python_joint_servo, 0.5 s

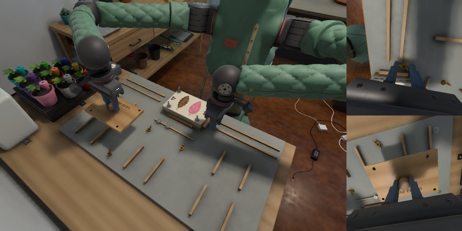R joints 101 60 -89 108 98 -98 -120, 730 -343 121, 0 0 -100, -19 -98 0, 27. L joints 110 32 -106 121 102 -77 -22, 607 12 48, 0 0 -100, 95 -31 0, 30. Torso joints 456. Camera 1068 39 598, -60 -26 -75, -39 92 0
right.servo_j([1.760, 1.041, -1.556, 1.892, 1.707, -1.705, -2.090])
right.gripper.move(0.027)
left.servo_j([1.927, 0.557, -1.844, 2.114, 1.784, -1.352, -0.392])
left.gripper.move(0.030)
torso.move(0.456)

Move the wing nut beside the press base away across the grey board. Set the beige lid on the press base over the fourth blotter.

right.servo_j([1.776, 0.983, -1.548, 2.084, 1.758, -1.680, -1.840])
right.gripper.move(0.014)
left.servo_j([1.922, 0.578, -1.848, 2.087, 1.781, -1.361, -0.437])
left.gripper.move(0.026)
